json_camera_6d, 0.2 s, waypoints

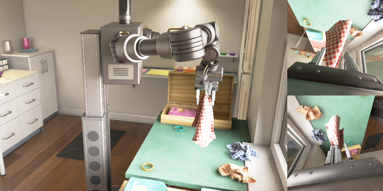R 285 -17 1272, 8 79 61, -97 -8 23, 2. L 295 35 1374, -14 92 -36, 98 7 -20, 60. Base. Camera 742, 1 -95 -31
{"right": {"position": [0.285, -0.017, 1.272], "rotation": [-0.236, 0.607, -0.759, -0.969, -0.084, 0.234], "gripper": 0.002}, "left": {"position": [0.295, 0.035, 1.374], "rotation": [0.158, 0.380, 0.911, 0.978, 0.070, -0.198], "gripper": 0.060}, "base": [0.000, 0.000, 0.000]}

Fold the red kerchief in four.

{"right": {"position": [0.285, -0.017, 1.272], "rotation": [-0.236, 0.607, -0.759, -0.969, -0.084, 0.234], "gripper": 0.003}, "left": {"position": [0.297, 0.021, 1.384], "rotation": [0.152, 0.383, 0.911, 0.979, 0.066, -0.191], "gripper": 0.060}, "base": [0.000, 0.000, 0.000]}
